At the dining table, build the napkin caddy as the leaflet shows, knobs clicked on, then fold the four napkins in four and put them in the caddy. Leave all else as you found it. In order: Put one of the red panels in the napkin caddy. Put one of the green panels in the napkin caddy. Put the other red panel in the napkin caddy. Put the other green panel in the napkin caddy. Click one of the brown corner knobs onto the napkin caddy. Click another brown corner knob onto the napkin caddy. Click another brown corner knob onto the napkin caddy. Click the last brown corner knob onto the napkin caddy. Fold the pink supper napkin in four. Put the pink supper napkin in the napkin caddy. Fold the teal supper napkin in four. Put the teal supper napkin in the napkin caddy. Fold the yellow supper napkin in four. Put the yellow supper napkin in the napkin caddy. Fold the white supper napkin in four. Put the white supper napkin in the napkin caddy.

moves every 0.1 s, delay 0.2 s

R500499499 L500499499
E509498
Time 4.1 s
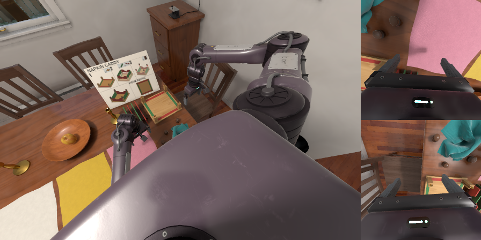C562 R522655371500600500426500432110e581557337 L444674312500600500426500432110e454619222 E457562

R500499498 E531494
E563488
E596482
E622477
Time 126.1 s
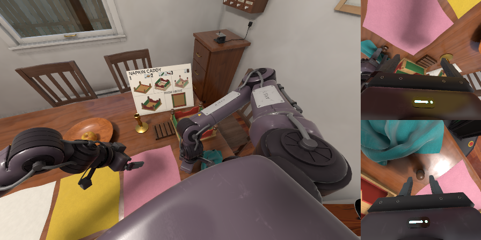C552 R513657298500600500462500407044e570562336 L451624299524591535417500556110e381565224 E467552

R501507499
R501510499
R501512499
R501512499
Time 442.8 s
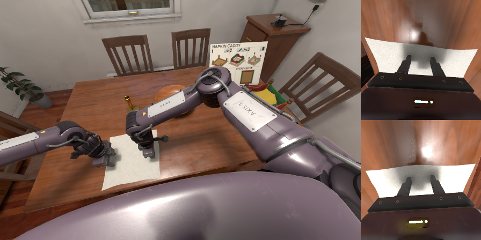C556 R464664307500600500520500402050e528558317 L413664296500600500480500598051e375553247 E488556

hold
R501500499 L500500499
R501500499
L501500499
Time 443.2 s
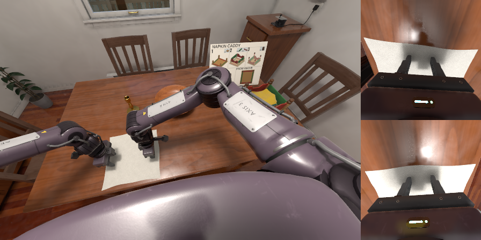C556 R464664307500600499520499402050e528558317 L413665296500600500480500598051e375553247 E488556

R501500499 L501501499
R501501499
L501500499
R501500499500500500495 L501500499500500501494
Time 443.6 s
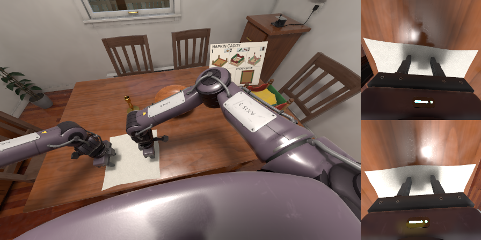C556 R464665307500600499520499402050e527559317 L412665296500600500480500598051e375554247 E488556

L501500499
L502500499500500500500
R501500500
L501500500
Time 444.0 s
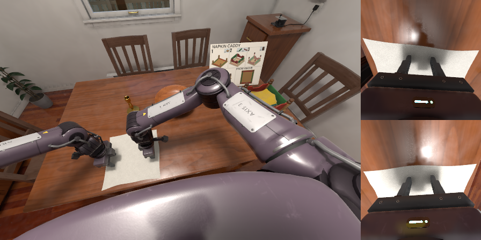C556 R464665307500600499520499402050e527559316 L412666296499600500480500598051e375554248 E488556

R501500499
R501501499501500501495 L501501499500500500495
hold
R502500499500500500500
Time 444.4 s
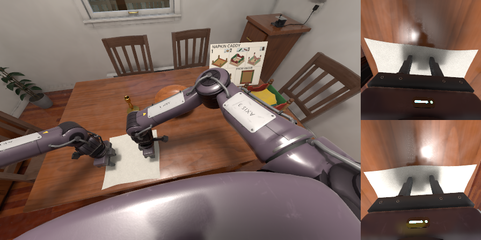C556 R464666307500600500520500402040e527559317 L412666296500600500480500598040e375554248 E488556

hold
R501501500500500500495 L501501499500500500494
hold
R501501499500500500494 L501502499500500500495
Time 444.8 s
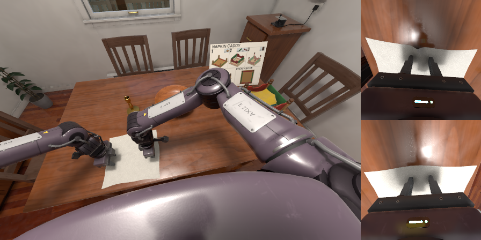C556 R464666307500600500520500402036e527559317 L412666297500600500480500598035e375554248 E488556

hold
L500501499
hold
R501501500500500500495 L501501499500500500495
hold
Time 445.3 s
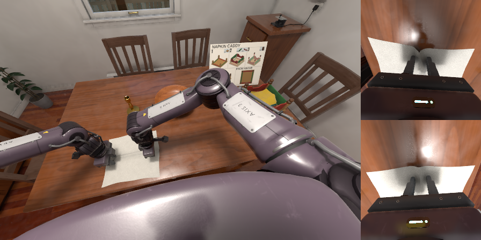C556 R464666307500600500520500402030e527559317 L412666297500600500480500598030e375554248 E488556

R502501499500500500495 L501501499500500500495
hold
R501501499500500500495 L500502499500500500494
hold
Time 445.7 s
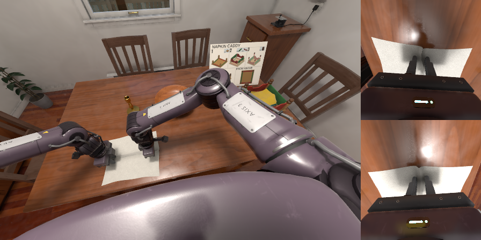C556 R464666307500600500520500402020e527559317 L412666297500600500480500598020e375554248 E488556

R502502500500500500495 L500501499500499500495
hold
L501502499500500500497
R502501500
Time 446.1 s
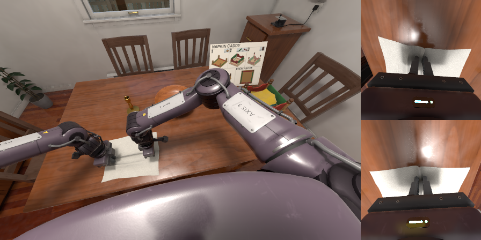C556 R463666307500600500520500402010e527559317 L412666297500600500480500598011e375554248 E488556

R502501500500500500497 L501502498500500500497
L501501498
R501502499500500500495
L500502498
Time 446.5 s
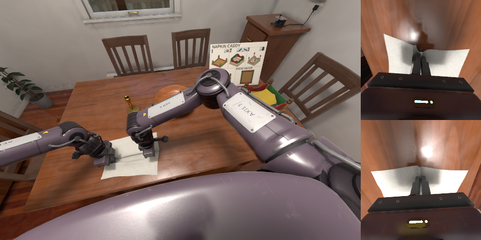C556 R464666307500600500520500402004e527559317 L413666297500600500480500598002e375554248 E488556

R502501499
hold
hold
R502502499
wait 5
R502501499
hold
L500501498
R502502500
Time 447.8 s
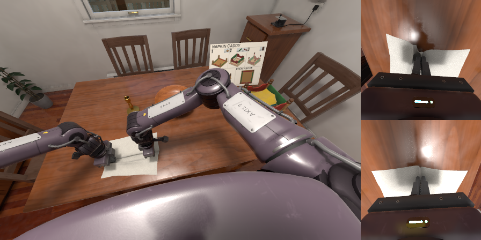C556 R463666307500600500520500402002e527559317 L413666297500600501480500598002e375554248 E488556

L500502498
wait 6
R502501499
hold
R501502500
hold
hold
hold
hold
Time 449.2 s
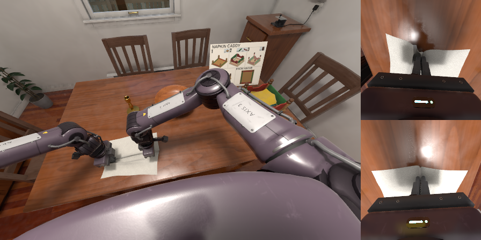C556 R463666307500600500520500402002e527559317 L412666297500600501480499598002e375554248 E488556

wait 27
R502500499 L500500498
R502497499 L500497498
R502491500 L500491499
R501485500 L501485499
R502483499 L501483499
R502483499 L501482499
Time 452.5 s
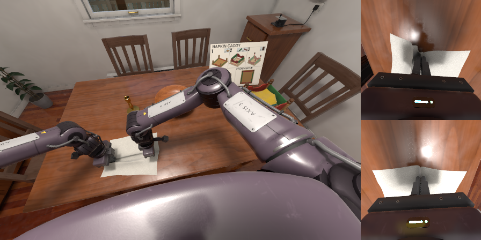C556 R464663307499600500520500402002e528557317 L413663296501600500480500598002e375553246 E488556

R501482499 L500482500
R501482499 L500482499
R501483500 L501483499
R502483499 L501482499
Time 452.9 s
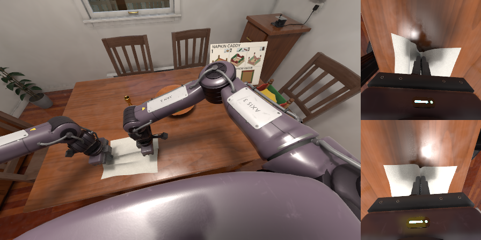C556 R464655307500600500520500402002e530553318 L413655296500600500480500598002e374551243 E488556

R502482498 L501482498
R502480498e501487501 L501481498
R502480497e500486499 L501480498
R501480497e499483499 L501480498
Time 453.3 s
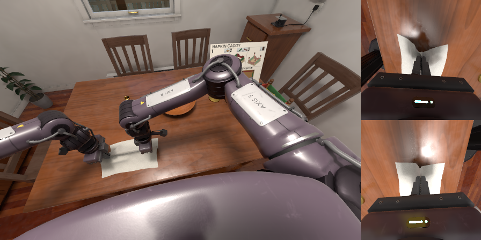C556 R464648306500600500520500402002e531549319 L413648296500600500480500598002e373549241 E488556

R502481497e499479498 L502481497
R502481497e499483498 L501480497
R502481497e501487499 L501481497
R502483498e500486498 L502483498
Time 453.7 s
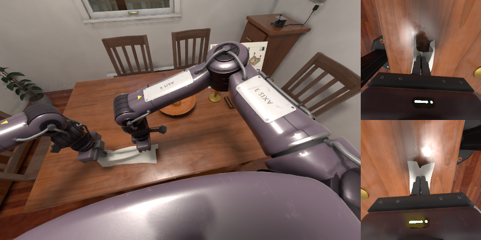C556 R464639306500600500520500402002e531541318 L413639295500600500480500598002e373547238 E488556

R502488498e499485497 L502487498
R501492498e498488497 L501492498
Re498494498 L500496499
hold
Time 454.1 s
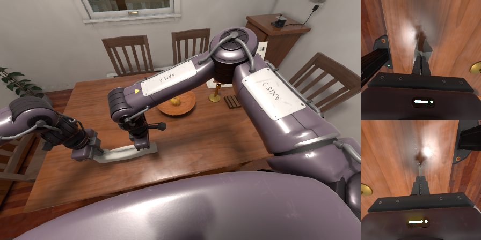C556 R464633305500600500520500402002e532535317 L413633295500600500480500598002e373546237 E488556

hold
hold
hold
R502499499
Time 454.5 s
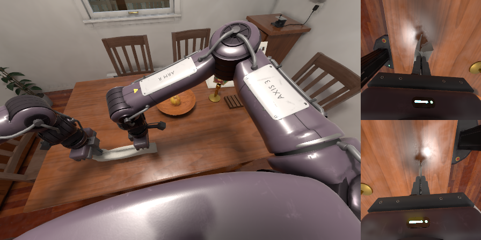C556 R464632305500600500520500402002e532534317 L413632295500600500480500598002e373546236 E488556

hold
hold
L501499499
hold
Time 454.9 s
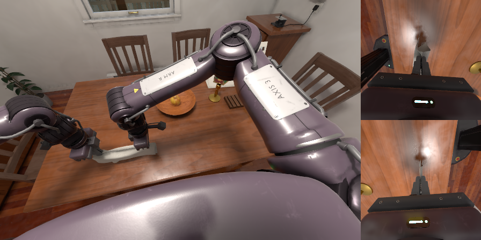C556 R464632305500600500520500402002e532534317 L413632295500600500480500598002e373546236 E488556

hold
hold
hold
hold
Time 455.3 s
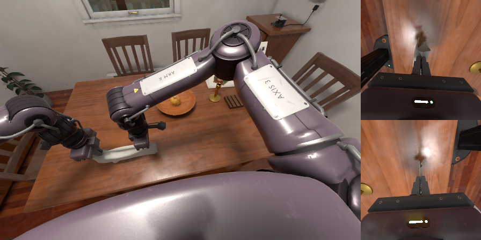C556 R464632305500600500520500402002e532534317 L413632295500600500480500598002e373546236 E488556

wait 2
R501499499 L501498499
R501498499 L501497499
R501497500 L501495499
R502496500 L500493499
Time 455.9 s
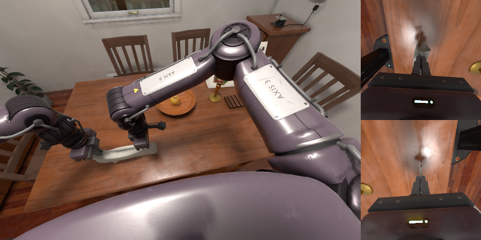C556 R464632305500600500520500402002e532534317 L413632295500600500480500598002e373545236 E488556

R502496500 L500491499e501494501
R502496499 L500491499e501492501
R502496499 L500491499
R502496500 L500492499
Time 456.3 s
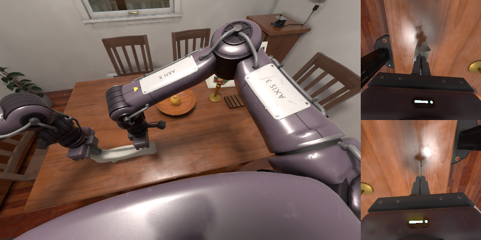C556 R464631305499600500520500402002e532533317 L413629295500600500480500598002e373544236 E488556

R502496500 L500492499
R502497500 L500492499e502493503
R502498499 L500494499e502491503
R502498499 L500496499
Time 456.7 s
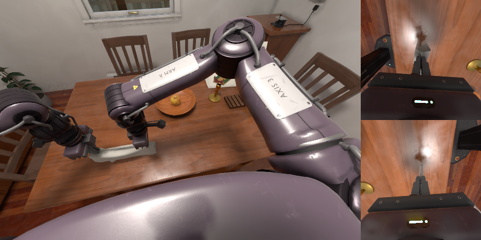C556 R464629305499600500520500402002e532533317 L413626295501600500480500598002e373542235 E488556

hold
L500498499
hold
L500499499
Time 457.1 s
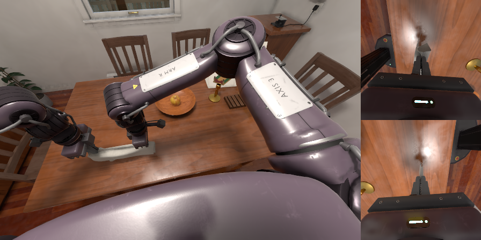C556 R464629305499600500520500402002e532532317 L413625295501600500480500598002e373541235 E488556

hold
B500495500
B500485500
B500475500
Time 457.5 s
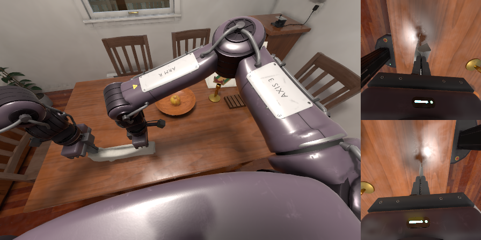C556 R464629305499600500520500402002e533532317 L413625295501600500480500598002e373541235 E488556

B500465500
B501456499
B501449499
B501444499
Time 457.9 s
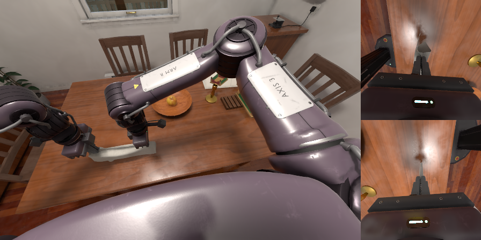C556 R465629305499600500520500402002e537532318 L414625295501600500480500598002e377541237 E488556

B500439500
B500435500
B501434499
B501434499
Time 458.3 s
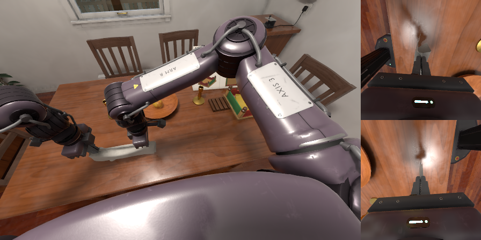C556 R464629305499600500520500402002e537532318 L413625295501600500480500598002e377541236 E488556

B500436499
B500438499
L499500498500500501500 B501443499
B501449500
